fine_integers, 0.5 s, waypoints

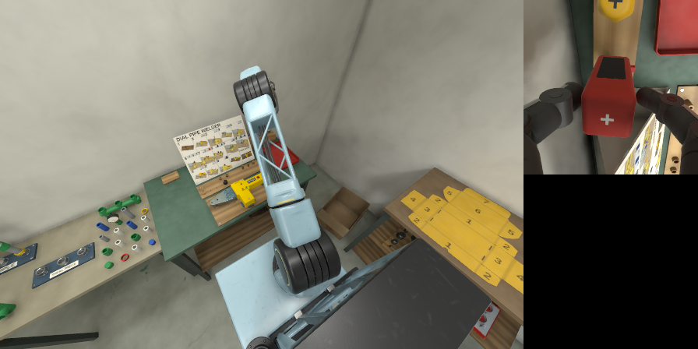R 898 -317 185, 6 -1 -100, -100 6 -6, 50, tips 0 -38 176, 30 123 159, 0 36 178, -30 124 157. Base. Camera 6 164 875, 55 -32 -77, -51 -86 0
89807,-31702,18502,-21219,22642,-661,5030,0,-3757,17550,3034,12267,15887,0,3603,17793,-3034,12448,15674,0,0,0

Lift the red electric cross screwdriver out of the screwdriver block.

89826,-31700,18514,-21227,22637,-678,3539,0,-3068,17549,3034,12518,15643,0,2701,17789,-3034,12504,15675,1,-1,0
